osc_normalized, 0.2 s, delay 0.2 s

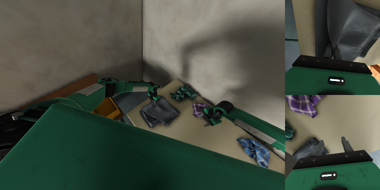R 465 -341 200, 0 0 -100, -84 -54 0, 60. L 575 34 65, -16 -25 -96, -51 -81 30, 8. Base. Head 17 57. Camera 123 18 898, 51 16 -84, 29 -96 0

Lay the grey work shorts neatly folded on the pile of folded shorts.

[0.000, 0.000, 0.000, 0.000, 0.000, 0.000, -0.09, 0.007, 0.015, -0.012, 0.053, -0.036, 0.000, 0.13, 0.000, 0.000, 0.000, 0.000, 0.000]
